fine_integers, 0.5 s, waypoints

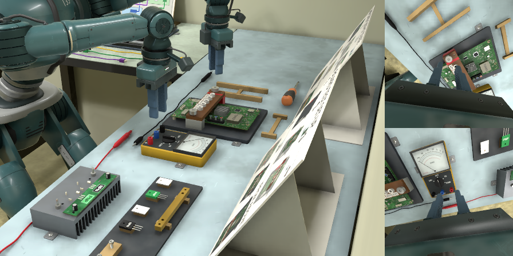R 488 2 921, -1 -1 -100, 22 -98 1, 30. L 437 313 924, 0 0 -100, 87 -49 0, 30. Base. Camera 1192 -788 1413, -54 71 -46, 80 61 0
48790,206,92123,31116,3411,-191,3002,43731,31283,92371,27070,15922,-47,2978,0,0,0

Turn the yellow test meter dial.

49377,3930,88766,31085,4298,-49,3002,43700,31278,92350,27076,15902,-57,2978,0,2,0
